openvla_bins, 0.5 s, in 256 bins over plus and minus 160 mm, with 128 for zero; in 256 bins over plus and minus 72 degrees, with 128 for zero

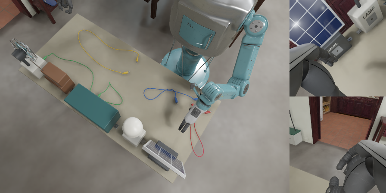R -478 -503 1164, -33 72 61, -82 -54 18, 10, tips 18 30 108, 18 65 110, 7 44 74. L 214 119 992, -1 34 94, 57 -77 29, 96, tips 15 12 123, 21 -106 124, 4 -106 125. Base. Camera 1841, 1 -34 -94

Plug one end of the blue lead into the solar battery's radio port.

128 128 128 128 128 128 183 126 98 138 127 158 135 128 128 128 128 128 128 128 128 128 255 128 128 128 128 128 128 128 128 128 128 128 128
